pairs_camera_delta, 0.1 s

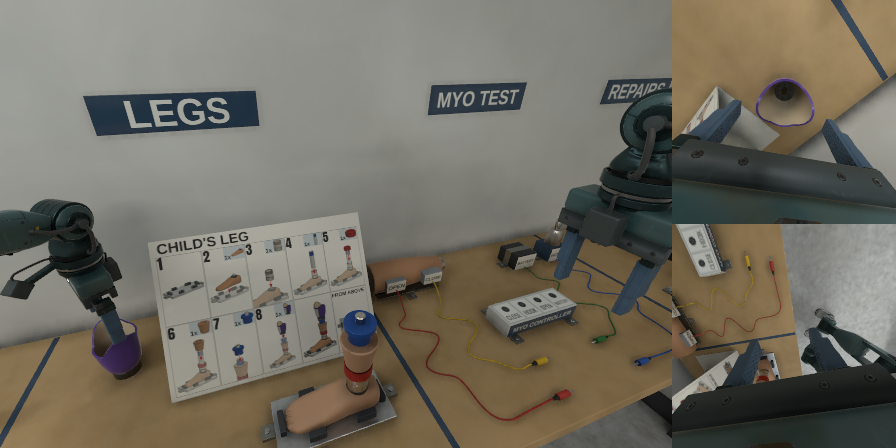R 334 81 410, 0 89 46, 38 43 -82, 64. L -429 178 585, -2 88 47, -76 -31 56, 109. Base. Camera 572, 0 -88 -47

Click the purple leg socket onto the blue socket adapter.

R: position x=+0 y=+0 z=+0 | L: position x=+1 y=+4 z=+2 rotation rx=+0.2 ry=-1.3 rz=-0.6 | base forward=+0 left=+0 turn_left=+0.0
